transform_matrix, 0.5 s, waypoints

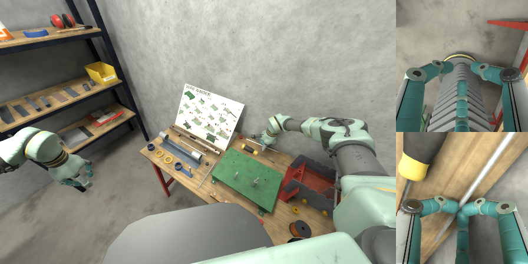R 567 -512 840, 16 -14 -98, 73 -66 21, 4, tips 0 -14 132, 6 5 132, -6 5 132. L 420 394 987, 0 0 -100, 97 -24 0, 32, tips 0 24 146, 20 -12 146, -21 -12 147. Base. Camera 107 -14 1521, 68 -11 -72, -16 -99 0
right matrix: 0.670 0.726 0.157 0.567 0.743 -0.655 -0.139 -0.512 0.002 0.210 -0.978 0.840; gripper: 0.004; thumb: 0.000 -0.014 0.132; index: 0.006 0.005 0.132; middle: -0.006 0.005 0.132
left matrix: 0.243 0.970 0.004 0.420 0.970 -0.243 0.003 0.394 0.004 0.003 -1.000 0.987; gripper: 0.032; thumb: 0.000 0.024 0.146; index: 0.020 -0.012 0.146; middle: -0.021 -0.012 0.147
base: 0.000 0.000 0.000

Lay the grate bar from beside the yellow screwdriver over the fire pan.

right matrix: 0.670 0.726 0.157 0.546 0.742 -0.655 -0.139 -0.460 0.002 0.210 -0.978 0.952; gripper: 0.000; thumb: 0.000 -0.003 0.125; index: -0.005 -0.003 0.121; middle: 0.007 -0.003 0.121
left matrix: 0.242 0.970 0.004 0.420 0.970 -0.242 0.003 0.394 0.004 0.004 -1.000 0.987; thumb: 0.000 0.025 0.146; index: 0.021 -0.013 0.146
